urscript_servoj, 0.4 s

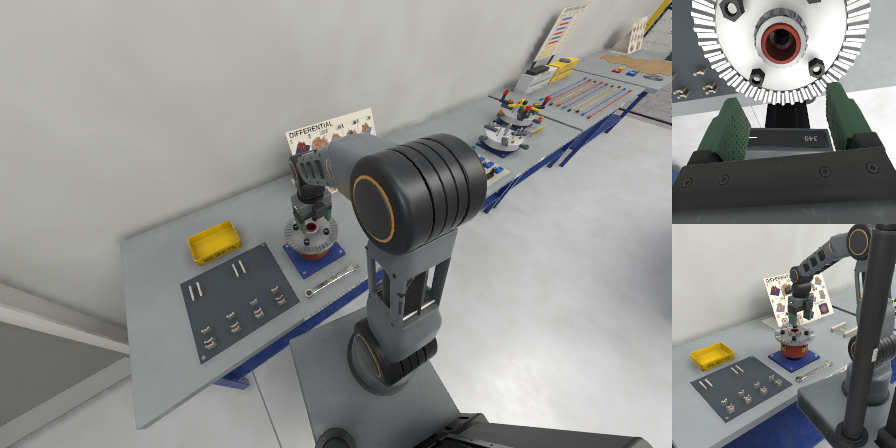R joints -5 7 118 0 55 -7, 428 31 1061, 1 0 -100, 21 -98 0, 72. Torso joints 541. Base. Camera 10 137 1564, 58 -25 -77, -39 -92 0
servoj([-0.0837, 0.1145, 2.0668, 0.0016, 0.9553, -0.1247])
rq_move(60)
set_torso([0.541])
set_base([0.000, 0.000, 0.0000])

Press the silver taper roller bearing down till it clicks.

servoj([-0.0843, 0.0536, 2.1023, 0.0015, 0.9785, -0.1240])
